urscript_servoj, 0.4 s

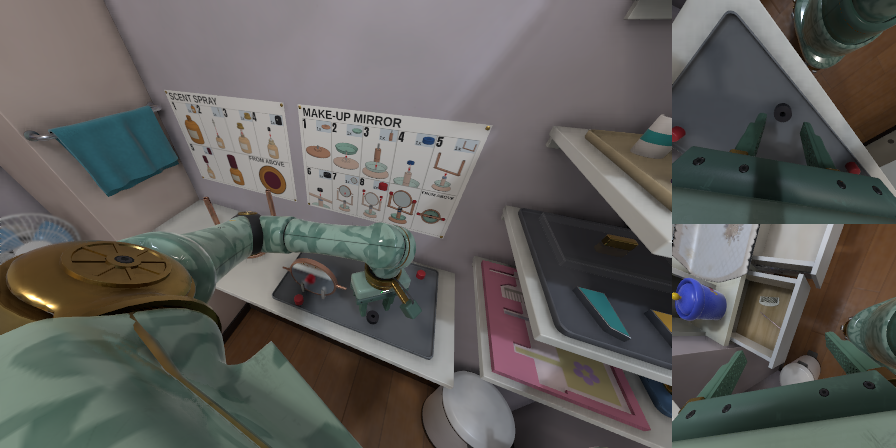R joints 109 22 -147 134 103 -88 86, 262 -271 953, -4 -54 -84, -75 57 -33, 110. L joints 51 41 -64 121 105 -127 -10, 367 170 964, 1 0 -100, -83 56 -1, 48. Torso joints 410. Base. Head 42 41. Camera 106 56 1455, 56 51 -65, 67 -74 0
servoj([1.9025, 0.3760, -2.5584, 2.3399, 1.8047, -1.5391, 1.5071]) # right
rq_move(0) # right
servoj([0.8969, 0.7163, -1.1101, 2.1080, 1.8398, -2.2120, -0.1735]) # left
rq_move(143) # left
set_torso([0.410])
set_base([0.000, 0.000, 0.0000])
set_head([0.7324, 0.7126])

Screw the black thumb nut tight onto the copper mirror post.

servoj([0.8131, 0.6985, -1.0918, 2.0502, 1.7246, -2.1481, -0.2718]) # left
set_head([0.7322, 0.7097])
